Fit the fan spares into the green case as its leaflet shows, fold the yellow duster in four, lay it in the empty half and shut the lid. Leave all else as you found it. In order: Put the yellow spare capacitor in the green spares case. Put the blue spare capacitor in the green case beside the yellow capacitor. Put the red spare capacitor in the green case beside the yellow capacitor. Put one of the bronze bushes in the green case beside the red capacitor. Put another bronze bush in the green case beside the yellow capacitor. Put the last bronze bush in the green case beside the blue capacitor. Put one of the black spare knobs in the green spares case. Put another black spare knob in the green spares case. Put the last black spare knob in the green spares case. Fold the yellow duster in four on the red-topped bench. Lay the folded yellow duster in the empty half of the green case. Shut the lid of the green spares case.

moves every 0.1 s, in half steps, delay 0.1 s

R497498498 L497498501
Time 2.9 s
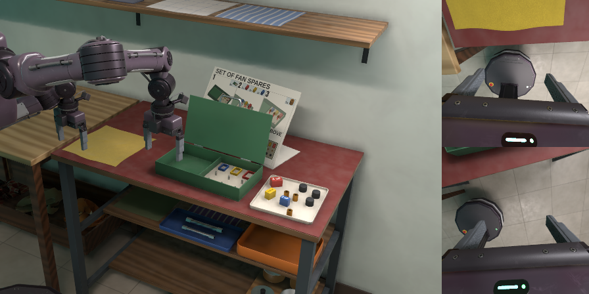C527 R463680580500600500582500443110e438587515 L376705641500600500582500443110e296683613

R497494498 L497496501
R497486498e501488503 L498486499e503488502
R498474499e502474504 L498474499e502474501
R497462501e502464504 L497464501e502462501
R496454499e501458503 L496456499e504458501
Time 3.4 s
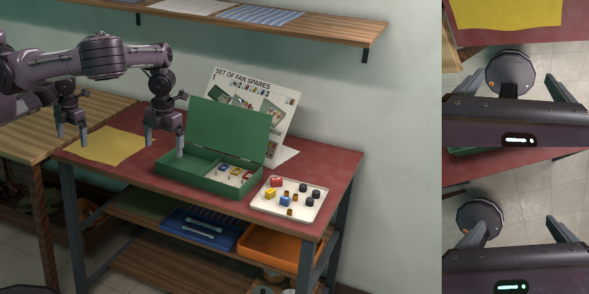C527 R463675580500600500582500443110e438582515 L376700641500600500582500443110e297679614

R497446498e499454502 L497446498e507458500
R497450498e499456502 L498450499e506458502
R497456498e501458503 L498458499e503458502
R497460498e501460503 L497462501e502458501
R497458501e501460503 L497458501e502458501
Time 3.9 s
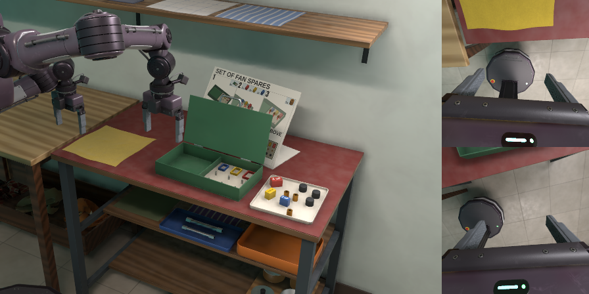C527 R463662580500600500582500443110e437570515 L376688641500600500582500443110e297667613

R496456499e501458503 L496456499e503458502
R497456498e501458503 L497456498e503458502
R497456498e501458503 L497458498e504458501
R497456498e501460503 L497460501e504458501
R496458499e501460503 L497460501e503458502
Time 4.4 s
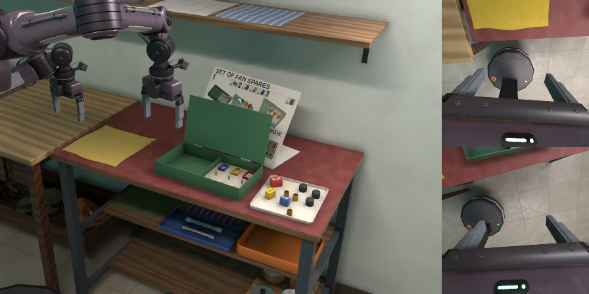C527 R463650580500600500582500443110e437559515 L376676641500600500582500443110e297656613

R496458499e502458504 L497458501e503458502
R497458498e501458503 L497458501e503458502
R497458498e501458503 L497458498e504458501
R497458498e502460504 L497460498e502458501
R497462498e502460504 L498464499e502458501
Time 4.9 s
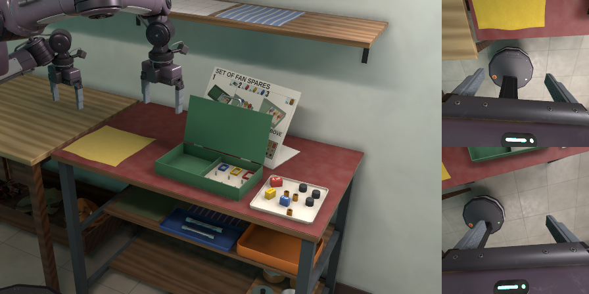C527 R463639580500600500582500443110e437547515 L376665641500600500582500443110e297644613

R496470499e504464505 L497472501e499460502
R496482499e504478505 L496482499e500474500
hold
L497498501
hold
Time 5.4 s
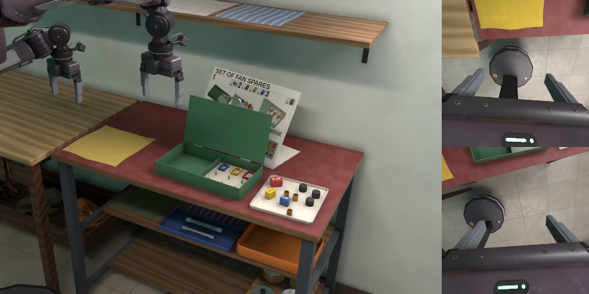C527 R463635580500600500582500443110e438543515 L376661641500600500582500443110e296639613

R497496498
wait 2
R494502501501498498500
R493510507503494499500
R488520514506490502500
R484530520510486499500e508534496
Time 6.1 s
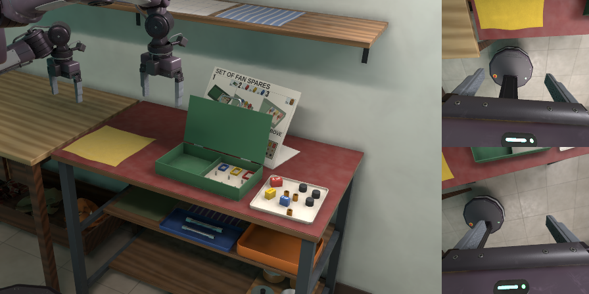C527 R463637581500600501584501446110e438544515 L376661641500600500582500443110e296639613

R478538526513482499500e507542490
R473546533517480500500e505546489
R467552538520478499500e505558489
R461554546521478497500e505566486
R455556552524478497500e500572486
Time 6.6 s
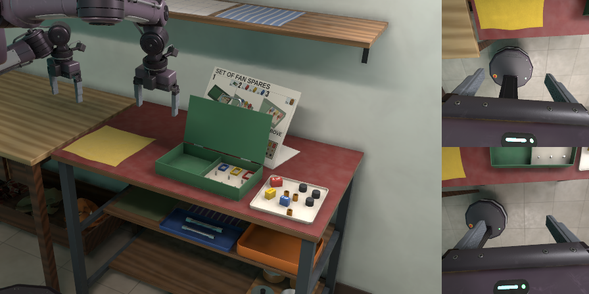C527 R456650591498599516592507463110e440559512 L376661641500600500582500443110e296638613

R449554555527478496500e493578486
R445550560529480493500e487582484
R444544561529484489500e479586481
R440540561529488489500e469596482
R442532557528492487500e460594480
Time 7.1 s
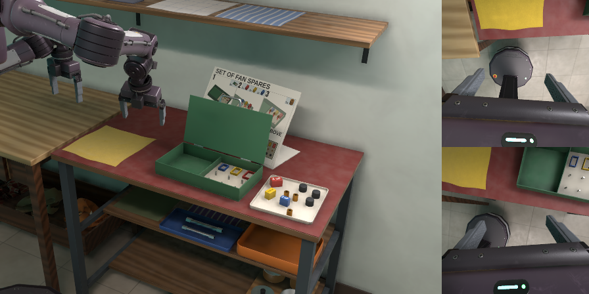C527 R443665607500592540598508482110e435582508 L376661641500600500582500443110e296639613

R444524554526496486500e452590482
R449518547524502485500e442588483
R453514538519508486500e432588483
R460510526513514487500e425580486
R464506517508518488500e420572487
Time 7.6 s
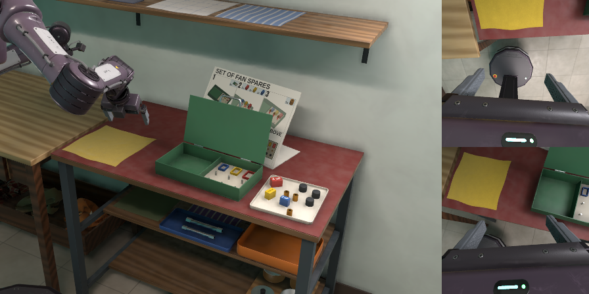C527 R430671620511581558598499482110e418605503 L376661641500600500582500443110e296639613

R468506505504520491500e415564491
R470506494499520494500e411558493
R471508483492522497500e407550498
R471508475488522499500e408542501
R470510470485520504500e410534505
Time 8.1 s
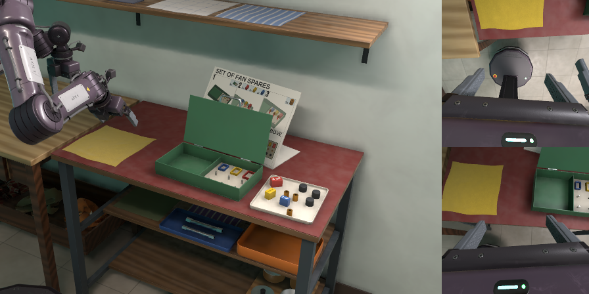C527 R422673619527580553593493463110e394620501 L376661641500600500582500443110e297639613

R469512464484520509500e413526507
R467510463485518512500e418518507
R464510464485516512500e424514509
R463508465484514513500e432510512
R464506468486512514500e442506511
